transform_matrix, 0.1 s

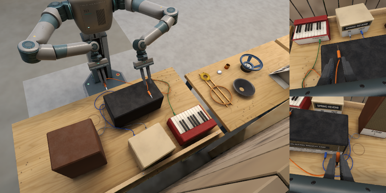R 596 -119 202, 58 0 -81, -1 -100 0, 13. L 735 149 241, 57 1 -82, 1 -100 0, 28. Base. Camera 1328 -249 1168, -45 30 -84, 45 89 8
right matrix: 0.813 -0.008 0.582 0.596 -0.007 -1.000 -0.004 -0.119 0.582 -0.001 -0.813 0.202; gripper: 0.013
left matrix: 0.818 0.013 0.575 0.735 0.010 -1.000 0.009 0.149 0.575 -0.001 -0.818 0.241; gripper: 0.028
base: 0.000 0.000 0.000

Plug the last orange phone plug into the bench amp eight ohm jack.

right matrix: 0.817 0.001 0.576 0.584 0.003 -1.000 -0.003 -0.149 0.576 0.004 -0.817 0.180; gripper: 0.000
left matrix: 0.818 0.018 0.574 0.734 0.014 -1.000 0.012 0.143 0.574 -0.001 -0.819 0.239
